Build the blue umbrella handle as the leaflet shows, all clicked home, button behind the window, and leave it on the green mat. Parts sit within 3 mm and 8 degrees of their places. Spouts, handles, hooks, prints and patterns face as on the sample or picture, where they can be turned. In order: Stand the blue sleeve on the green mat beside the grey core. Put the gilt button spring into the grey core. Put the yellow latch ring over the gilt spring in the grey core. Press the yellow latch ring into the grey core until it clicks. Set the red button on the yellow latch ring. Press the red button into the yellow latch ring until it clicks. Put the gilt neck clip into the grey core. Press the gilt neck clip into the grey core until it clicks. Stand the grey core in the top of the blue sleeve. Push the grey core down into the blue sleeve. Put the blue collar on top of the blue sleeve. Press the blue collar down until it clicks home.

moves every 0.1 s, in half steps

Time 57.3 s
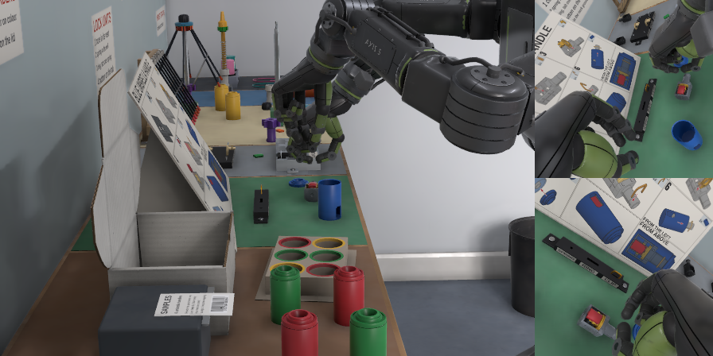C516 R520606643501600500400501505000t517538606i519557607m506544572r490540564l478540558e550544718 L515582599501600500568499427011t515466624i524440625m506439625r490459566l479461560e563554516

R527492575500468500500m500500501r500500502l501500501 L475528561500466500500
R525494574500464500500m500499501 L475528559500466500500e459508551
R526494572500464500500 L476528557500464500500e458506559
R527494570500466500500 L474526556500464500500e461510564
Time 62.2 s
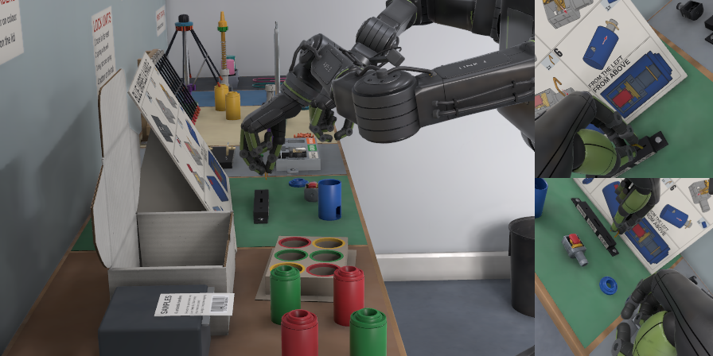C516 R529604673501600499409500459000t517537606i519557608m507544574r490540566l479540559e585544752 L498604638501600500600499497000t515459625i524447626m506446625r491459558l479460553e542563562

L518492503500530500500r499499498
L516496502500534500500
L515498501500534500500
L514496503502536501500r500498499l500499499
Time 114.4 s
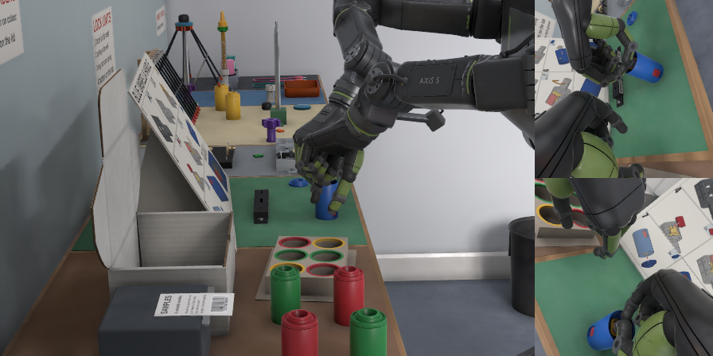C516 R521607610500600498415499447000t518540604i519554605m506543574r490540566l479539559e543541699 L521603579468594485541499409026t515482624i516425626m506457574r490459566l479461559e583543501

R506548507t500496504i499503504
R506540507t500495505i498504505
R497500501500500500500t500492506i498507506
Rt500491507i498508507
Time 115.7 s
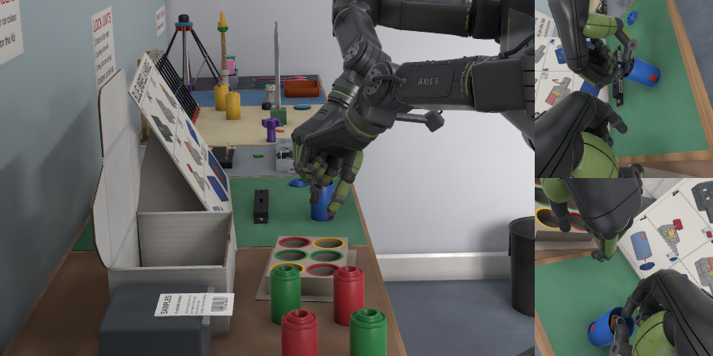C516 R520606610499600498415498447002t518535607i518560609m506543574r490540566l479539559e543540700 L520603579469594485541499409026t515482624i516425626m506457574r490459566l479461559e583543501

R503494503t500502499i501495498m500500499r500500499l500500499
R503480503t500506497i501493496m500500497r500500497l500500497
R501478503t501509495i502491495m500500497l501500497
Rt500500501i500502501m500500502r500500501l500500501
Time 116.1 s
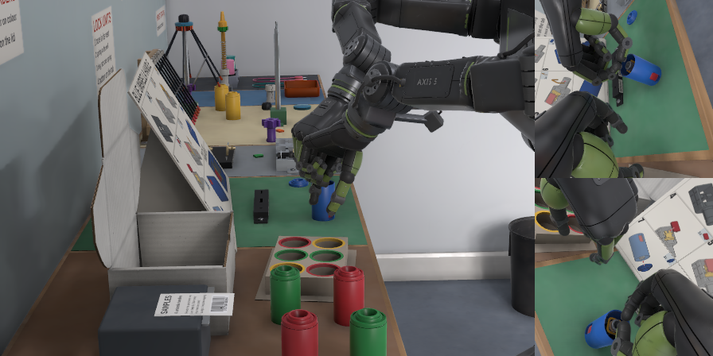C516 R520604610499600498415498447000t518540604i519553605m506543571r490540563l479539557e543539700 L520603579469594485541499409026t515482624i516425626m506457574r490459566l479461559e583543501

Rt499497502m500500502l500500502
Rm500500502
R500496504t500494501i499506501m500500501r500500501l500500501
R499488515500502500500t499484502i497516500
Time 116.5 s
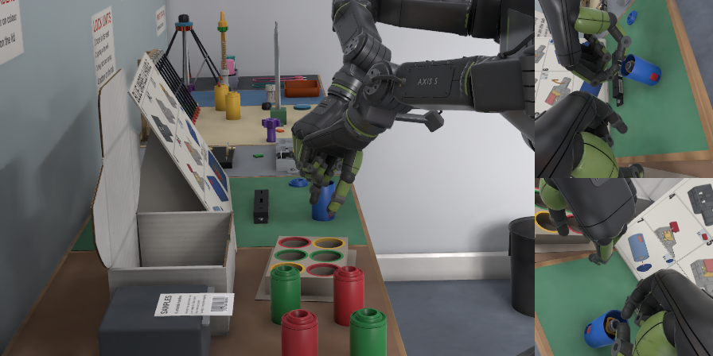C516 R520604610499600498415498447000t517536606i519559608m506543574r490540566l478539559e543538700 L520603579469594485541499409026t515482624i516425626m506457574r490459566l479461559e583543501

R497478531500504500500t498481502i497520500
R492482561501506498500i498515499
R487492589501510498500t498492500
R487498602501512498500t500496499
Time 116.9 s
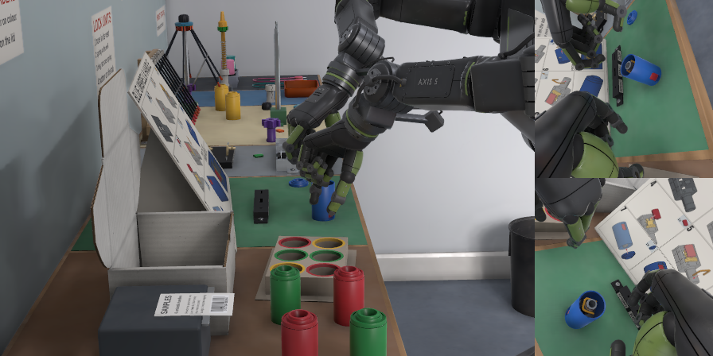C516 R518601623500600498413499451028t515517608i516578607m506543574r490540566l478539559e547537711 L520603579469594485541499409026t515482624i516425626m506457574r490459566l479461559e583543501

R487498602501512498500t500498499
R485498601501512498500
R486500599503512499500
R486504598503512499500e549496562
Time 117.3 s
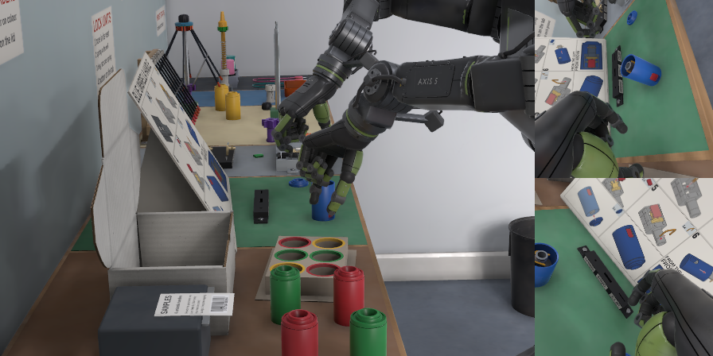C516 R514601645501600499408500460030t515515607i516578607m506543574r490540566l478539559e557537729 L520603579469594485541499409026t515482624i516425626m506457574r490459566l479461559e583543501

R489510590501512498500
R493536564500508500500
R495562535500504500500
R497566514
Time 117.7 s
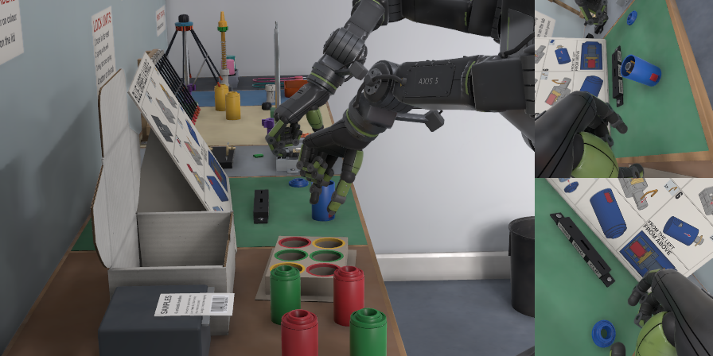C516 R512609659502600499406501465030t515515607i516578607m506543574r490540566l478539559e564541737 L520603579469594485541499409026t515482624i516425626m506457574r490459566l479461559e583543501

R500554504
R502530501
R503508499
hold
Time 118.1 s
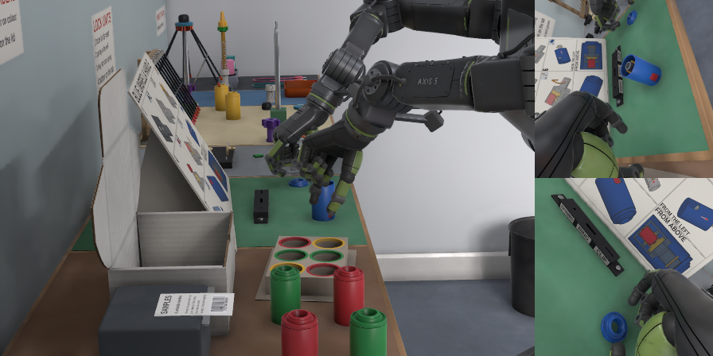C516 R512617660502600499406501466030t515515607i516578607m506543574r490540566l478539559e563545737 L520603579469594485541499409026t515482624i516425626m506457574r490459566l479461559e583543501

R502498501
R502500501
R502508501
R502520501502502501500
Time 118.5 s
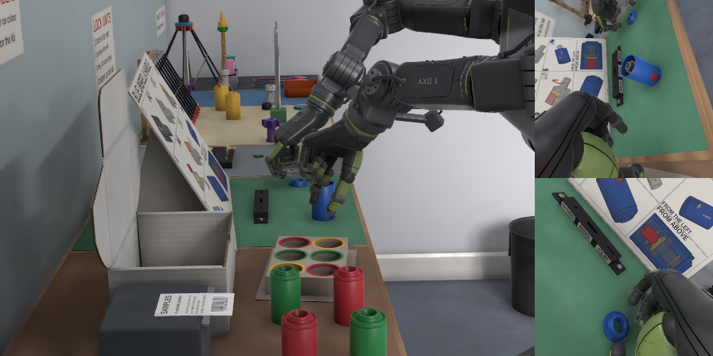C516 R512618660502600499406501466030t515515607i516578607m506543574r490540566l478539559e563546737 L520603579469594485541499409026t515482624i516425626m506457574r490459566l479461559e583543501

R502524501
R502520501500500500500
R502510501
R502504501
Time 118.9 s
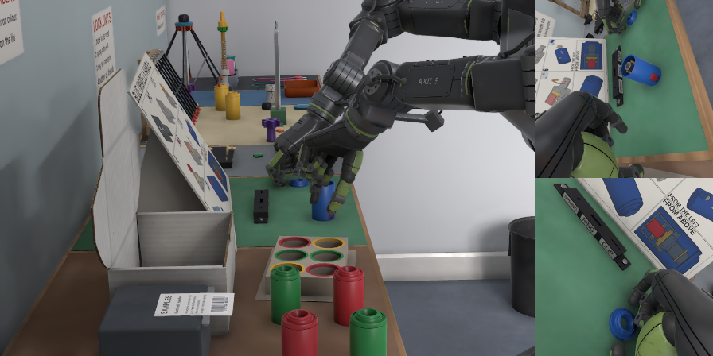C516 R512622660501600500406501466030t515515607i516578607m506543574r490540566l478539559e562548736 L520603579469594485541499409026t515482624i516425626m506457574r490459566l479461559e583543501

Rt501500500
hold
Rt501503499i500495500
Rt501505499
hold
Rt501504500i501496501
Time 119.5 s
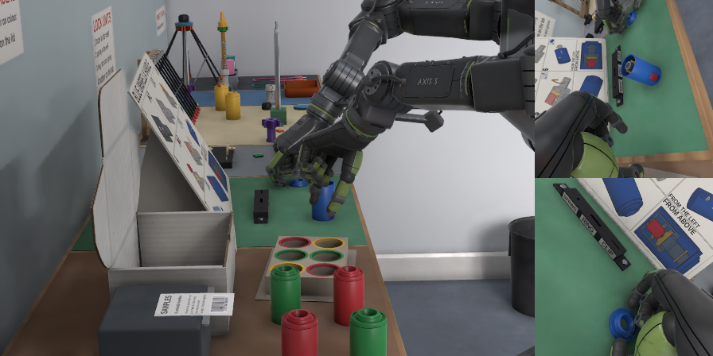C516 R511622660501600500406501466024t516520606i516575607m506543574r490540566l478539559e562548736 L520603579469594485541499409026t515482624i516425626m506457574r490459566l479461559e583543501

Rt501503500i501496501
Ri501496501
Rt500502500i500495500
hold
Rt500499500i500498500
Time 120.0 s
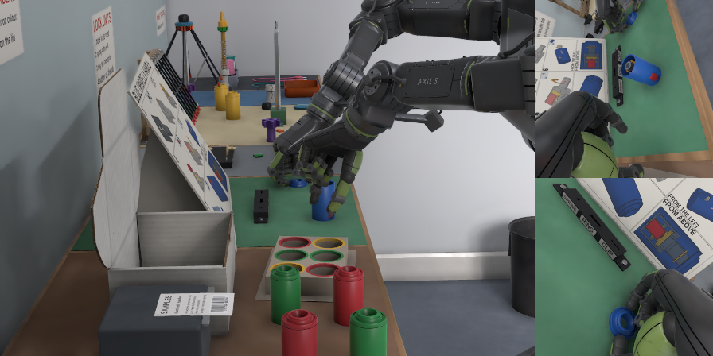C516 R511622660501600500406501466020t517522606i517571607m506543574r490540566l478539559e562548736 L520603579469594485541499409026t515482624i516425626m506457574r490459566l479461559e583543501

Rt500500499m500500498r500500498l501500498
Rt500502500i500498500m500500497r500500497
Rm500500497l501500497
Rt500502500m500500497r500500497
Ri500497500m500500497r500501498l500501498
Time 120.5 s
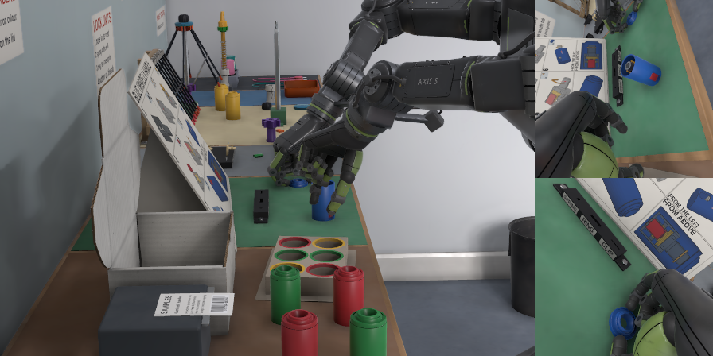C516 R511622660501600500406501466020t517522606i517571607m506543571r490540563l479539556e562548736 L520603579469594485541499409026t515482624i516425626m506457574r490459566l479461559e583543501

hold
Rm500501499r500501499
R504496501
R504486501
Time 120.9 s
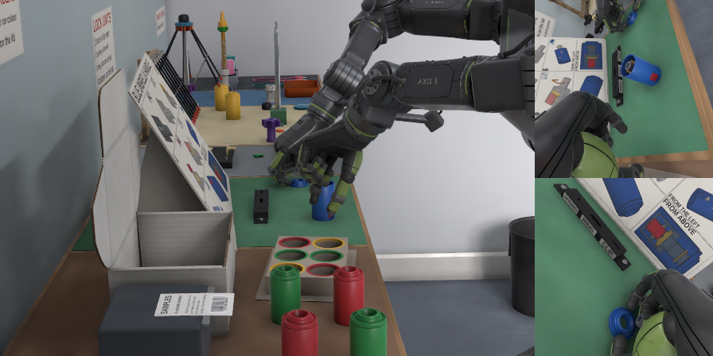C516 R512621660502600500406501466019t517523606i517570608m506544569r490541561l479540555e562548736 L520603579469594485541499409026t515482624i516425626m506457574r490459566l479461559e583543501

R502476501
R502466501
R502442501
R502418501e507452503
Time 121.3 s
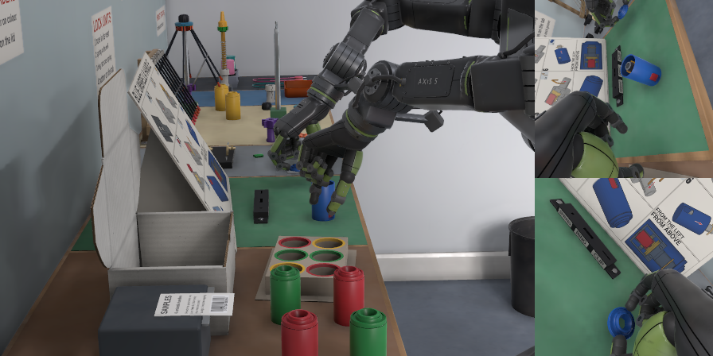C516 R512611660501600500406501466019t517523606i517570608m506544569r490541561l479540555e563544737 L520603579469594485541499409026t515482624i516425626m506457574r490459566l479461559e583543501

R504412491
R507420475
R511448444
R515476416
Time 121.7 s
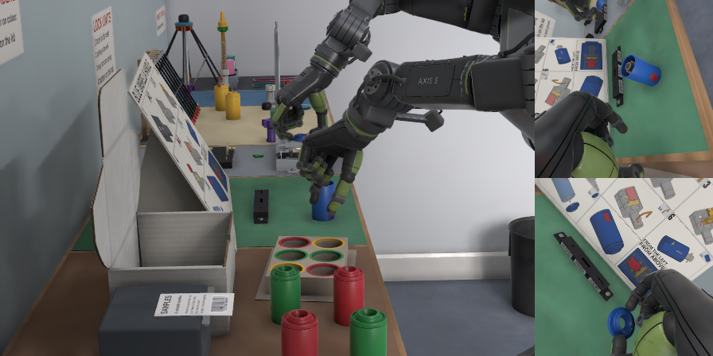C516 R513597651501600500406501466019t517523606i517570608m506544569r490541561l479540555e561535734 L520603579469594485541499409026t515482624i516425626m506457574r490459566l479461559e583543501

R518492402
R518496396e443488414
R518498396e447488403
R520498396
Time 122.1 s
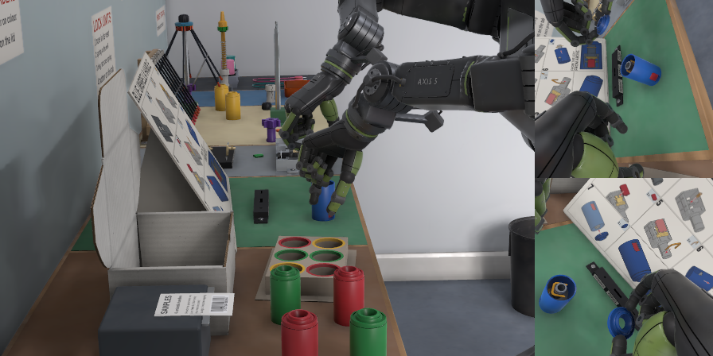C516 R517597628502600500406502466019t517523606i517570608m506544569r490541561l479540555e549533715 L520603579469594485541499409026t515482624i516425626m506457574r490459566l479461559e583543501

R520502398
R519506406
R513520437
R507532471
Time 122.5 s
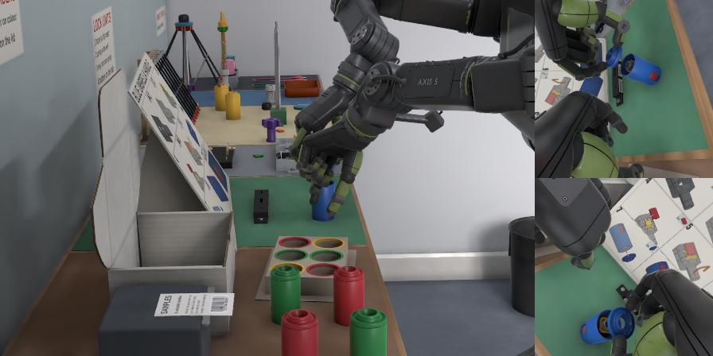C516 R521601610502600500406502466019t517523606i517570608m506544569r490541561l479540555e543534696 L520603579469594485541499409026t515482624i516425626m506457574r490459566l479461559e583543501

R503522493
hold
hold
hold
R499504502
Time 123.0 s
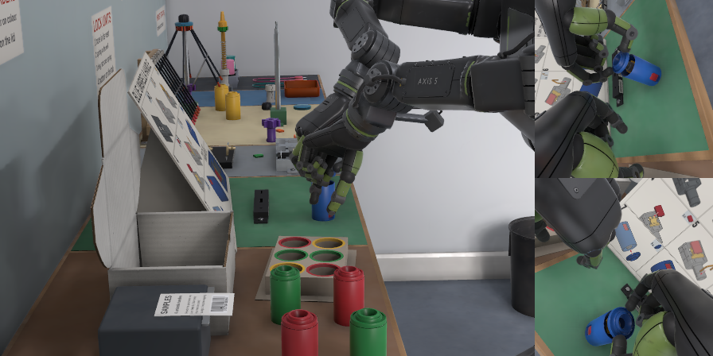C516 R521603610501600500406501466019t517523606i517570608m506544569r490541561l479540555e542536694 L520603579469594485541499409026t515482624i516425626m506457574r490459566l479461559e583543501

R499510504
R499512504
R501508503
R502504501
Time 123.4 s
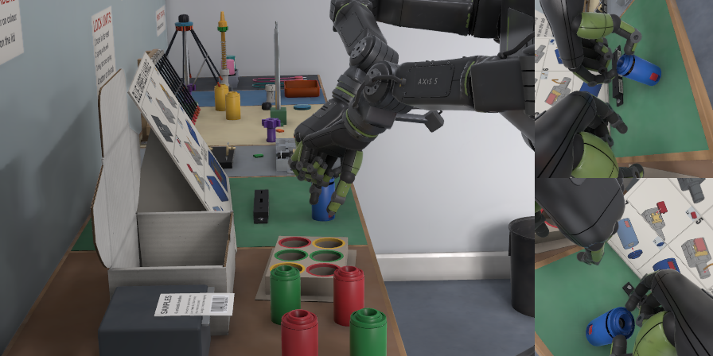C516 R520605610501600500406501466019t517523606i517570608m506544569r490541561l479540555e542538694 L520603579469594485541499409026t515482624i516425626m506457574r490459566l479461559e583543501

Rt500503499i501497499
R501498503
hold
hold
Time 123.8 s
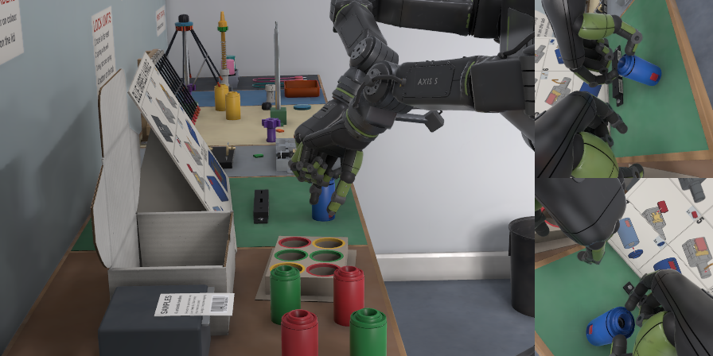C516 R520605610501600500406501466019t517523606i517570608m506544569r490541561l479540555e542538694 L520603579469594485541499409026t515482624i516425626m506457574r490459566l479461559e583543501

hold
Rt500501500i500498500
Rt499500500i500499500
Rt500498500i500502500
Rt499495500i499505500
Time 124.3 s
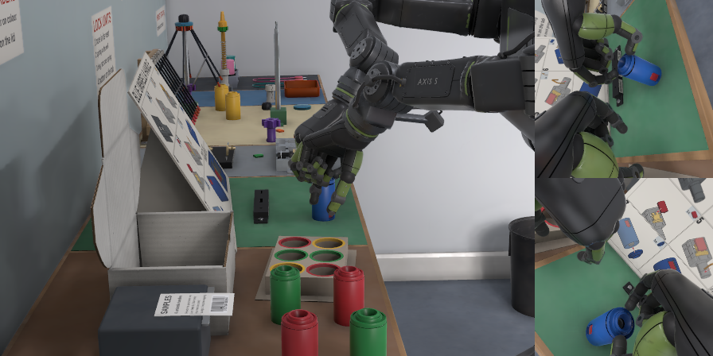C516 R520605610501600500406501466021t517522607i517571608m506544569r490541561l479540555e542538694 L520603579469594485541499409026t515482624i516425626m506457574r490459566l479461559e583543501

hold
Rt500498500m500500502r500500502l500500502
Rm500500504r500499503
hold
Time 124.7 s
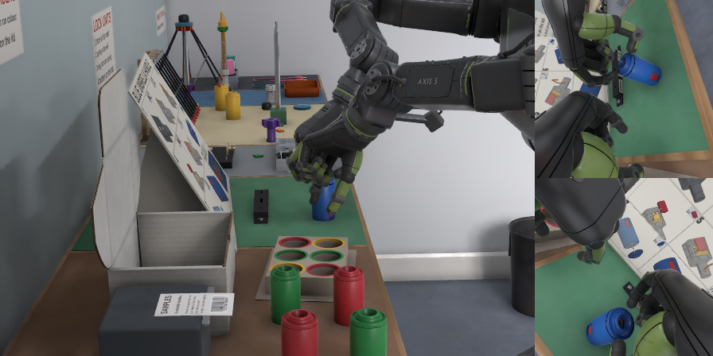C516 R520605610501600500406501466026t516519607i516575608m506544572r490541563l479540557e542538694 L520603579469594485541499409026t515482624i516425626m506457574r490459566l479461559e583543501

R502490501m500500503r500500502l500500502
R502476501r500500502
R502472501
R503484503m500500501l500499501
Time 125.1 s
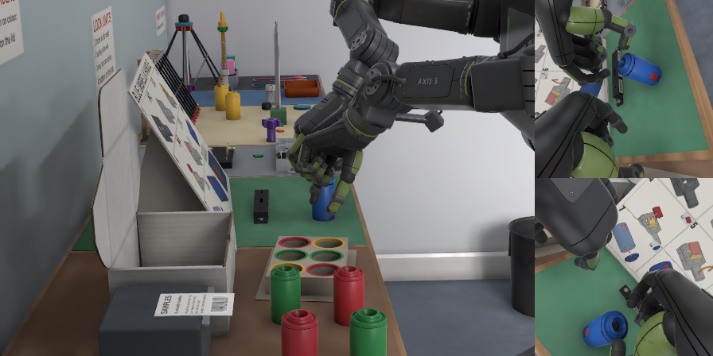C516 R520601610501600500406501466026t517519607i516575608m506544574r490540565l478540559e542536694 L520603579469594485541499409026t515482624i516425626m506457574r490459566l479461559e583543501

hold
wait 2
R502498501t500505500i500495500
hold
Ri501495500
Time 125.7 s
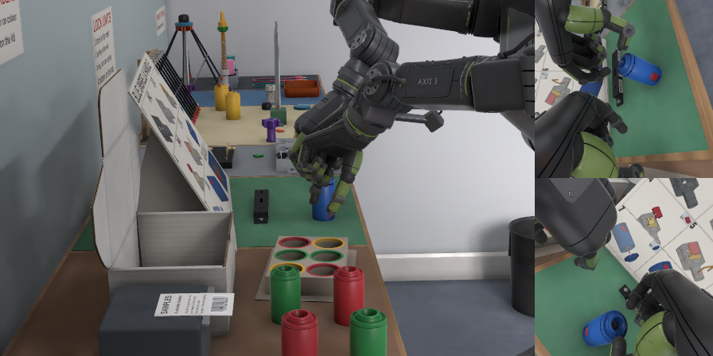C516 R520601610501600500406501466020t517522607i517571608m506544574r491540566l478539559e542536695 L520603579469594485541499409026t515482624i516425626m506457574r490459566l479461559e583543501

Ri501495500
Ri501495500
Rt501502500i501495500
Rt501503500i501495500
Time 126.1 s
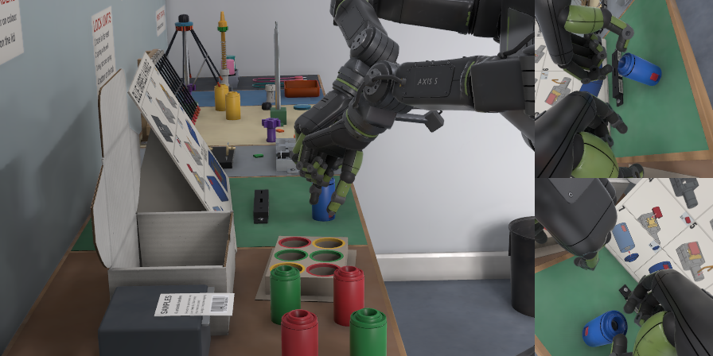C516 R520601610501600500406501466015t517524607i518565608m506544574r491540566l478539559e542536695 L520603579469594485541499409026t515482624i516425626m506457574r490459566l479461559e583543501

Rt500504500i500495500
Rt500504500i500495500
Rt500504500i500495500
Rt500504500i500496500
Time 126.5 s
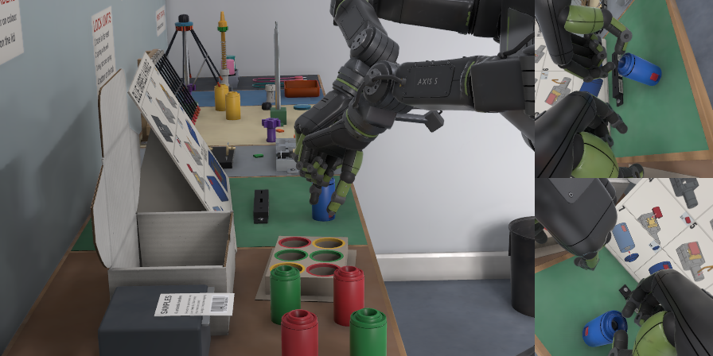C516 R520601610501600500406501466008t517529607i518559608m506544574r491540566l478539559e542536694 L520603579469594485541499409026t515482624i516425626m506457574r490459566l479461559e583543501

Rt500504500
Rt500504500
Rt500504500
Rt500504500
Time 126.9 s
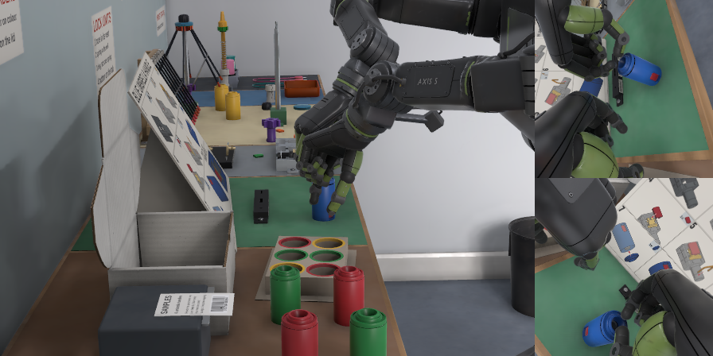C516 R520601610501600500406501466002t517534607i518557608m506544574r491540566l478539559e542536694 L520603579469594485541499409026t515482624i516425626m506457574r490459566l479461559e583543501

Rt500504500
Rt501501498i501496498
Rt500502499i500499499
R499502502500498500500t501502498i501496498m500500499
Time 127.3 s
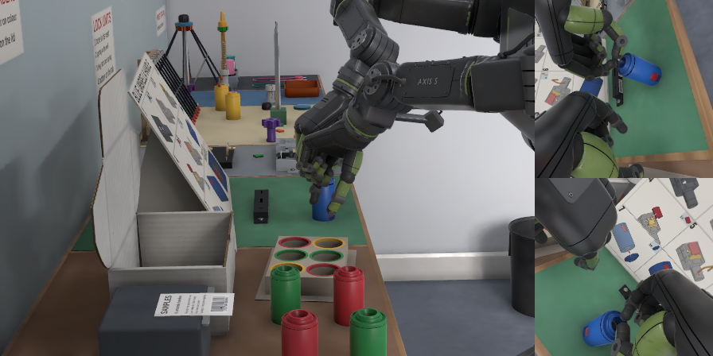C516 R520601610501600500406501466000t518537606i519555607m506544574r491540566l478539559e542536694 L520603579469594485541499409026t515482624i516425626m506457574r490459566l479461559e583543501

R499510502t500501501i500501501m500499500
R499518502t500501499i500498499m500500499
R500518500t500499501i500502501m500500501
R502518501
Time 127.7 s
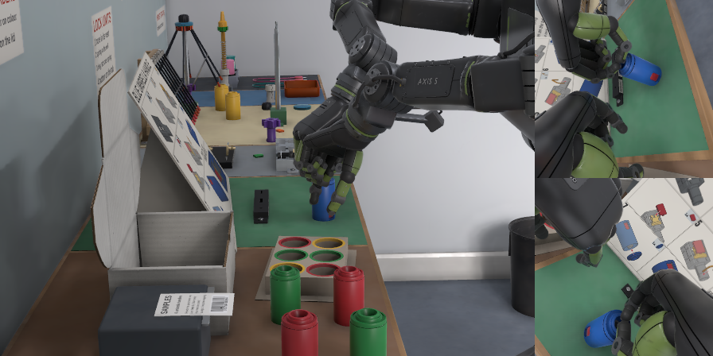C516 R520604610501600500406501465000t518539605i519554606m507544574r491540566l478539559e542537694 L520603579469594485541499409026t515482624i516425626m506457574r490459566l479461559e583543501

R504524501i499503503
R503536503t500499502i499504503
R503552503t500499501i499502502
R503548503501500496500t501502501i500499502m500500498r500500498l501500499
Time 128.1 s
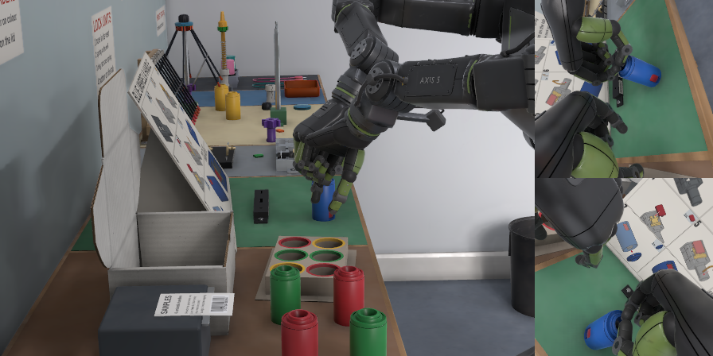C516 R519605610499600498406499466000t517540602i520553602m507544574r491540566l478539559e542539694 L521603579468594485541499409026t515482624i516425626m506457574r490459566l479461559e583543501

R507530505t501504501i500497503m500500497r500500497l501500497
R497500501500500500500t501506500i500495502m500500497
Ri500495501m500500497r500500497l501500497
Rt501507498i501495499m500500497r499500497
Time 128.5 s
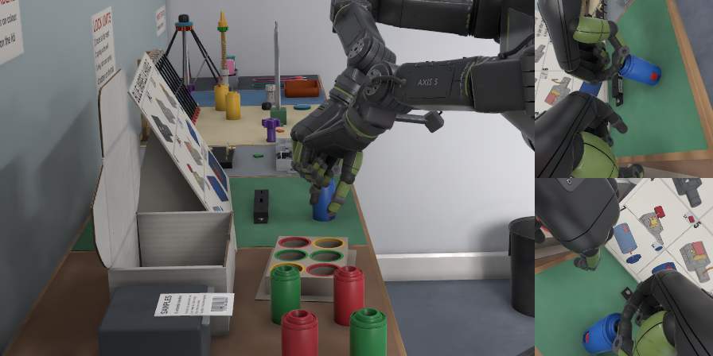C516 R518605609500600497406499466000t518541604i520552605m507544571r491540562l479539556e542538695 L520603579469594485541499409026t515482624i516425626m506457574r490459566l479461559e583543501

Rt501507497i501494498m500500497l500501498
Rm500500497r500500497l500500498
R501504503t501508497m500500497l500500498
R501502503m500500497r500501497l500501498
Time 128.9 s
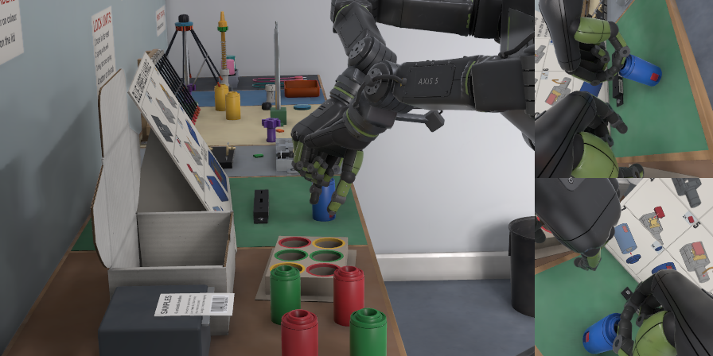C516 R519605609499600497406499465000t518541604i519552605m507544567r490540559l479539554e542538695 L520603579469594485541499409026t515482624i516425626m506457574r490459566l479461559e583543501

Rt501507496m500500497l500501498
R503500503t501507496m500500497
R503490503t501504498i501497499m500501498r500501499l500501499
R501472503t500502499i500498500m500501498l500501499
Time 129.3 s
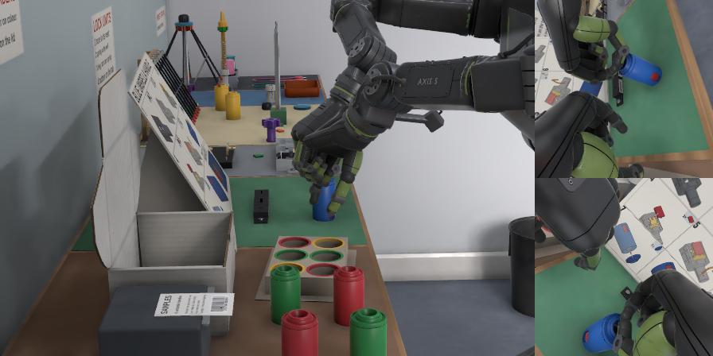C516 R519604609500600498406499466000t518541605i520552606m507544564r490541557l478541552e542538695 L520603579469594485541499409026t515482624i516425626m506457574r490459566l479461559e583543501

R502466501t500497502i499504502m499499511r500499509l501498508
R504480501l501498508
hold
Rm500500502
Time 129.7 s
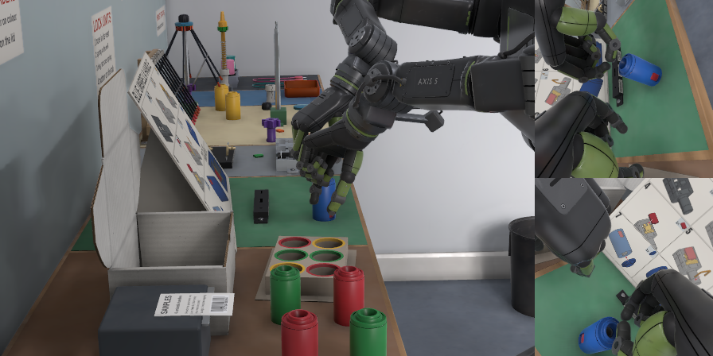C516 R519600609500600498406499466000t517539606i519556608m506543574r490540565l479539559e542535695 L520603579469594485541499409026t515482624i516425626m506457574r490459566l479461559e583543501

Rt500499500m500501501
R503488514t500488500i499511500
R509470533t499481500i498518500
R515452555
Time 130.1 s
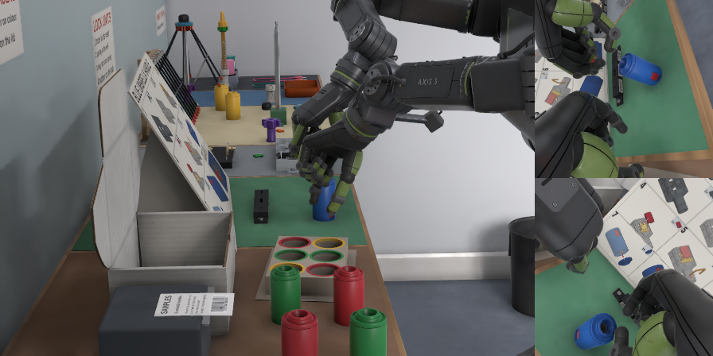C516 R519597612500600498406499466011t517528607i518566608m506544575r490540566l479539559e543534699 L520603579469594485541499409026t515482624i516425626m506457574r490459566l479461559e583543501

R523442575t499491501
R525440587t499497500
R524438588t500499500
R522444577
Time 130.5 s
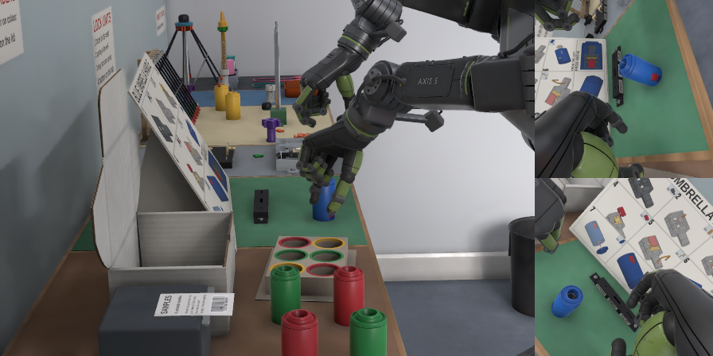C516 R524584630499600497406498466024t516519607i517574608m506544575r490540566l479539559e552527717 L520603579469594485541499409026t515482624i516425626m506457574r490459566l479461559e583543501

R518456560
R511472538503500499500
R506486517
hold
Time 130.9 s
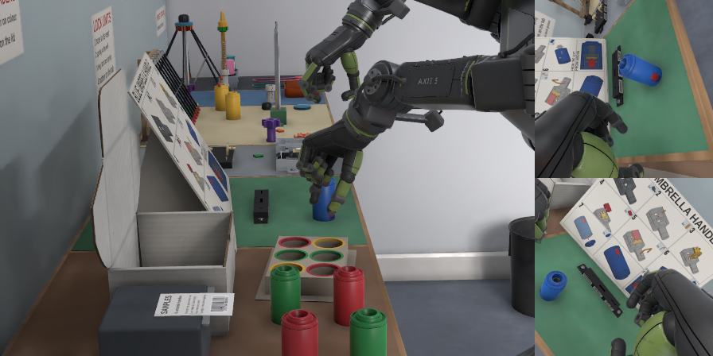C516 R526578639500600498406499466024t517519607i517574608m506544575r490540566l479539559e558524726 L520603579469594485541499409026t515482624i516425626m506457574r490459566l479461559e583543501

hold
hold
hold
hold
